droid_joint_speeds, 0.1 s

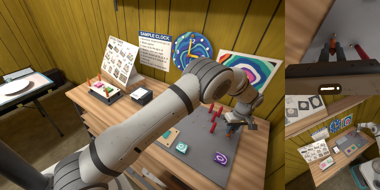R joints 11 58 69 0 53 -64, 726 -130 53, 0 0 -100, -80 60 0, 16. Torso joints 557. Camera 114 -206 660, 46 63 -63, 79 -61 -4

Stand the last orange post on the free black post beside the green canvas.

[0.00, -0.12, 0.01, 0.00, 0.11, 0.00, 1.00, 0.001]
